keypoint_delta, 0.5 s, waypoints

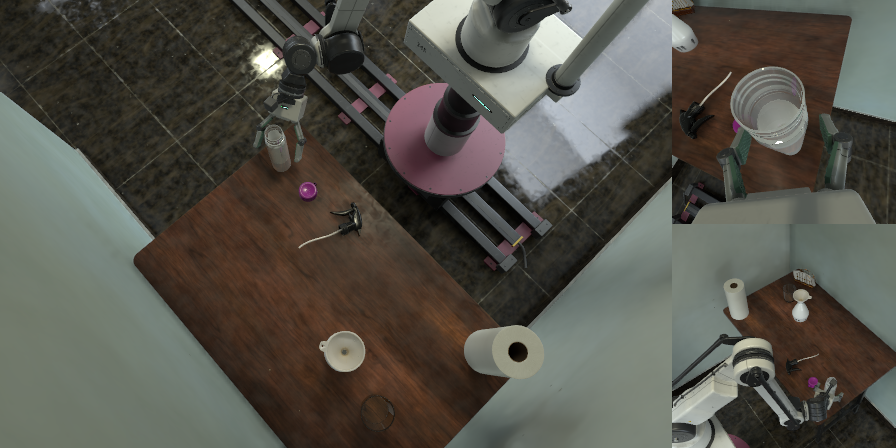R -140 1186 496, -26 69 -67, -93 0 36, 97. Camera 1287, 1 97 25, 100 -1 0

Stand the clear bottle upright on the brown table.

R520446553496499501504499498
